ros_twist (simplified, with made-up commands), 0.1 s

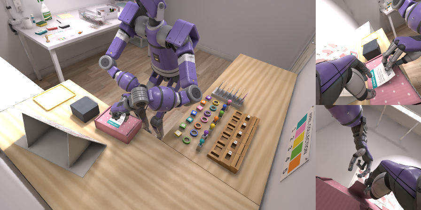R 471 119 99, 88 16 -45, 45 4 89, 0, tips 15 40 124, 24 51 126, 6 52 125, -10 43 56. L 528 178 134, 0 0 -100, -36 93 0, 31, tips 15 -24 125, 23 -70 126, 6 -70 125, -10 -40 66. Base. Camera 932 670 838, -60 -41 -69, -63 77 9

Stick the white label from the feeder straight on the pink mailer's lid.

right_twist: {linear: {x: -0.009, y: 0.000, z: -0.009}, angular: {x: 0.00, y: 0.00, z: 0.00}}
right_gripper: {position: 0.001}
right_thumb: {thumb_x: 0.000, thumb_y: 0.000, thumb_z: 0.000}
right_index: {index_x: 0.000, index_y: 0.000, index_z: 0.000}
right_middle: {middle_x: 0.000, middle_y: 0.000, middle_z: 0.000}
right_ring: {ring_x: 0.000, ring_y: 0.000, ring_z: 0.000}
left_twist: {linear: {x: 0.000, y: 0.000, z: 0.000}, angular: {x: 0.00, y: 0.00, z: 0.00}}
left_gripper: {position: 0.031}
left_thumb: {thumb_x: 0.000, thumb_y: 0.000, thumb_z: 0.000}
left_index: {index_x: 0.000, index_y: 0.000, index_z: 0.000}
left_middle: {middle_x: 0.000, middle_y: 0.000, middle_z: 0.000}
left_ring: {ring_x: 0.000, ring_y: 0.000, ring_z: 0.000}
cmd_vel: {linear: {x: 0.000, y: 0.000}, angular: {z: 0.00}}
